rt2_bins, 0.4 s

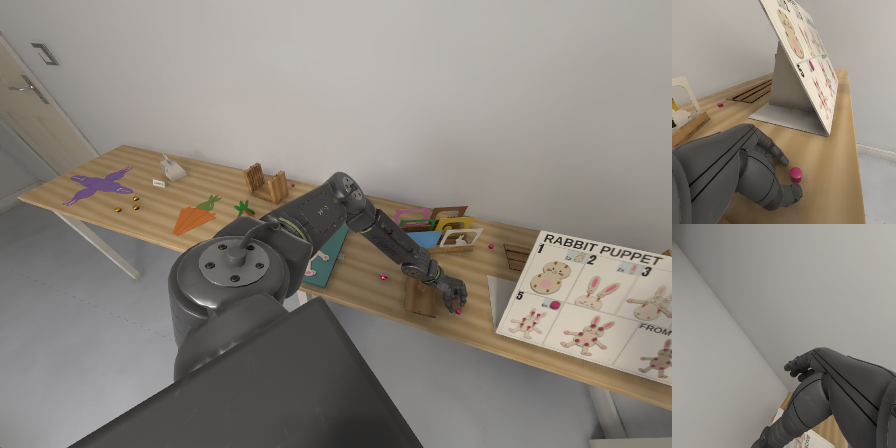R 541 -280 547, 75 63 -21, 65 -76 5, 81, tips 13 -10 103, 18 89 104, 3 90 105, -11 90 102, -24 88 86. L 554 116 16, -9 -60 -80, -99 15 0, 15, tips 13 -20 104, 12 -59 106, 5 -36 62, -8 -34 55, -18 -33 50. Base. Head 56 46. Camera 99 66 670, 39 58 -72, 83 -56 0

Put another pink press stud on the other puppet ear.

0 128 128 128 128 128 128 0 128 128 128 128 128 128 128 128 128 128 128 128 128 128 128 128 126 126 129 129 128 210 128 127 128 128 130 128 128 128 128 128 128 128 128 128 128 128 128 128 128 128
